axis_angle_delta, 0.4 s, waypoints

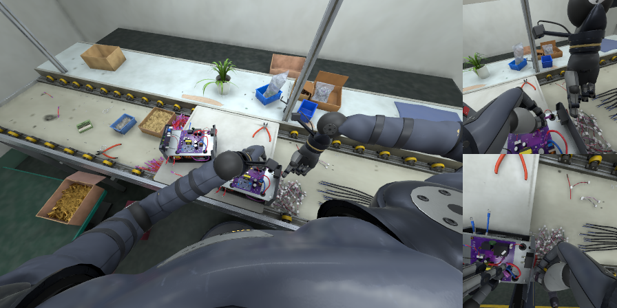R 286 -257 205, -43 72 -54, 24 -48 -84, 0, tips 14 42 124, 17 53 126, 6 44 68, -10 41 60, -22 40 55. L 329 -190 218, -21 -42 -88, -88 47 -2, 0, tips 14 -40 126, 17 -54 126, 6 -46 62, -10 -42 56, -22 -42 51. Base. Head -13 60. Camera 115 -15 730, 49 -11 -86, -23 -97 0

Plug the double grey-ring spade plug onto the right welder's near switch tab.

right position: 0.0 0.1 0.0; thumb: 0.0 0.3 -0.1; index: 0.0 -0.4 -0.1; middle: 0.0 0.0 0.0; ring: 0.0 0.0 -0.1; little: 0.0 0.0 0.0
left position: -0.1 -0.6 -1.3; rotation: 0.82 -0.57 -0.11 16.6; thumb: 0.2 -1.7 -0.6; index: 0.2 1.6 -0.6; middle: 0.0 0.0 0.0; ring: 0.0 0.0 0.0; little: 0.0 0.0 0.0
